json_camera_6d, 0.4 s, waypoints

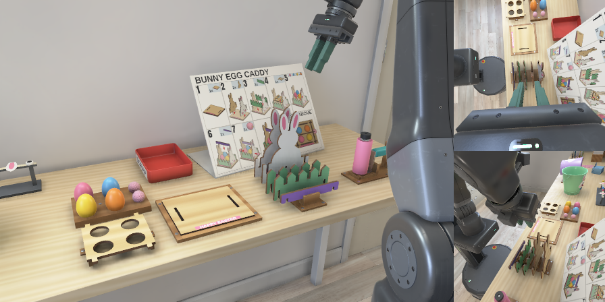R 214 -208 896, -40 90 19, -42 -36 83, 22. Base. Camera 1269, 1 -92 -40
{"arm": {"position": [0.214, -0.208, 0.896], "rotation": [-0.813, -0.257, -0.522, -0.419, -0.363, 0.832], "gripper": 0.022}, "base": [0.000, 0.000, 0.000]}

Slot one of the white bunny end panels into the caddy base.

{"arm": {"position": [0.208, -0.138, 0.928], "rotation": [-0.811, -0.250, -0.529, -0.426, -0.366, 0.827], "gripper": 0.022}, "base": [0.000, 0.000, 0.000]}
